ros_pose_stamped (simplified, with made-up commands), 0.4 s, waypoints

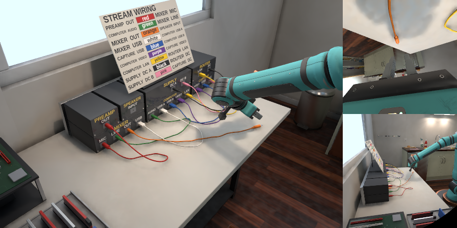R 556 -244 74, -29 -71 -64, 92 -38 0, 25. Camera 201 656 677, 56 -62 -56, -74 -67 0
pose: {position: {x: 0.5562, y: -0.2438, z: 0.0739}, orientation: {x: 0.753, y: 0.504, z: -0.352, w: 0.235}}
gripper: {position: 0.0255}

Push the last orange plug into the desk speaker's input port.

pose: {position: {x: 0.5517, y: -0.2535, z: 0.0164}, orientation: {x: 0.766, y: 0.484, z: -0.358, w: 0.225}}
